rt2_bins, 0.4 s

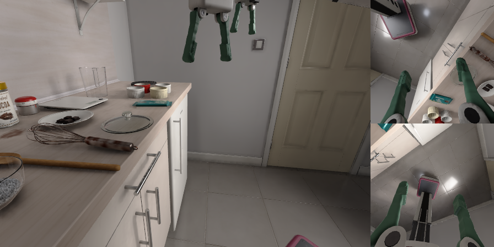R 525 45 444, 0 0 -100, 0 -100 0, 100. L 343 394 352, 0 0 -100, 0 100 0, 100. Camera 30 686 356, 75 -55 -37, -59 -81 0

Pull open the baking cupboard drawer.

0 128 128 128 128 128 128 0 130 132 117 134 124 121 102
